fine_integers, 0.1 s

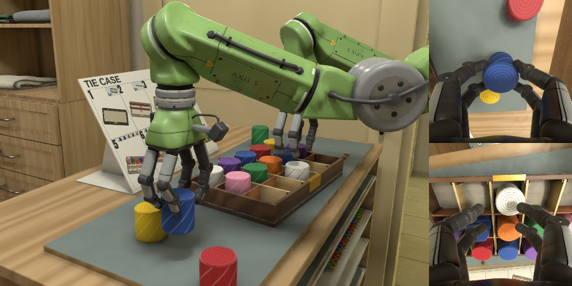R 419 6 115, 0 0 -100, 10 99 0, 48, tips 18 -32 146, 18 32 146, -18 32 146, -18 -32 146. L 475 391 120, 1 0 -100, 10 100 0, 34, tips 20 25 146, 18 -26 146, -18 -24 146, -18 25 146. Base. Camera 110 889 386, 49 -83 -27, -86 -51 0
41867,596,11515,1613,31352,31,4833,1848,-3210,14611,1842,3223,14628,-1842,3229,14647,-1842,-3222,14649,47496,39121,12013,1524,31304,15,3423,1954,2453,14564,1842,-2569,14588,-1842,-2433,14597,-1842,2483,14553,0,0,0

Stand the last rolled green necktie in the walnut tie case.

44977,-3568,11656,1615,31347,26,4859,1848,-3247,14689,1842,3194,14631,-1842,3257,14649,-1842,-3164,14649,46624,35385,12712,1533,31362,-26,1975,1884,-436,13280,1842,1425,12594,-1842,1582,12496,-1842,-1480,12546,-4,5,2
